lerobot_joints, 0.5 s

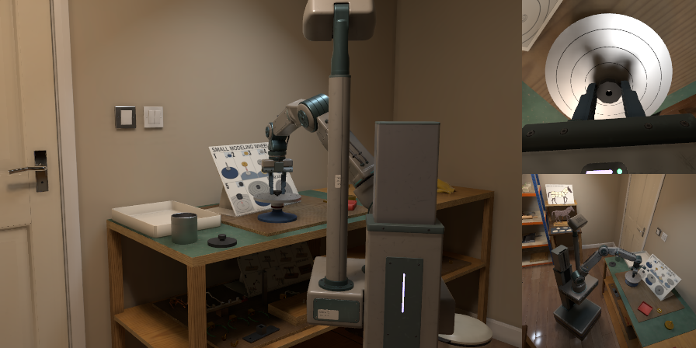R joints 119 -39 145 75 22 73 -173, 508 386 118, -1 -1 -100, 33 -94 1, 33. Torso joints 388. Base. Camera -1281 130 419, 98 17 -13, 18 -98 0
{"j1.pos": 118.5, "j2.pos": -39.5, "j3.pos": 144.9, "j4.pos": 74.6, "j5.pos": 22.2, "j6.pos": 73.3, "j7.pos": -173.1, "grip.pos": 30, "t1.pos": 388.2, "forward.pos": 0.0, "left.pos": 0.0, "turn_left.pos": 0.0}

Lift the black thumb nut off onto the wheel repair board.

{"j1.pos": 118.5, "j2.pos": -39.5, "j3.pos": 144.8, "j4.pos": 74.3, "j5.pos": 22.4, "j6.pos": 73.8, "j7.pos": -172.8, "grip.pos": 42, "t1.pos": 388.3, "forward.pos": -0.1, "left.pos": 0.0, "turn_left.pos": 0.0}
